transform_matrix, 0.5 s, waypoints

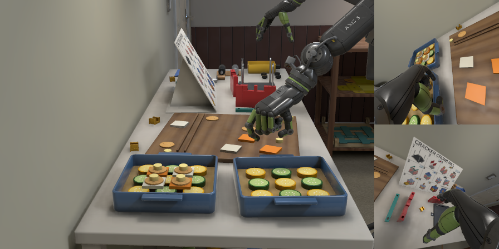R 420 71 1117, 0 0 -100, 100 0 0, 96, tips 15 -12 123, 21 106 124, 4 106 125, -13 107 122, -28 104 102. L 240 652 960, 2 0 -100, -74 -67 -1, 30, tips 15 -16 109, 15 -78 113, 6 -44 72, -10 -40 64, -21 -39 58. Base. Camera -110 1729 1367, 45 -84 -31, -88 -47 -2
right matrix: 0.000 1.000 0.000 0.420 1.000 0.000 -0.002 0.071 -0.002 0.000 -1.000 1.117; gripper: 0.096; thumb: 0.015 -0.012 0.123; index: 0.021 0.106 0.124; middle: 0.004 0.106 0.125; ring: -0.013 0.107 0.122; little: -0.028 0.104 0.102
left matrix: 0.668 -0.744 0.016 0.240 -0.744 -0.668 0.000 0.652 0.011 -0.012 -1.000 0.960; gripper: 0.030; thumb: 0.015 -0.016 0.109; index: 0.015 -0.078 0.113; middle: 0.006 -0.044 0.072; ring: -0.010 -0.040 0.064; little: -0.021 -0.039 0.058
base: 0.000 0.000 0.000

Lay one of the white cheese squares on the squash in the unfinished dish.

right matrix: 0.000 1.000 0.000 0.420 1.000 0.000 -0.001 0.071 -0.001 0.000 -1.000 1.117
left matrix: 0.346 -0.938 0.031 0.308 -0.938 -0.346 -0.001 0.631 0.012 -0.029 -1.000 0.960; thumb: 0.015 -0.015 0.108; index: 0.016 -0.079 0.110; middle: 0.006 -0.044 0.075; ring: -0.010 -0.040 0.065; little: -0.021 -0.039 0.060
base: 0.000 0.001 0.000
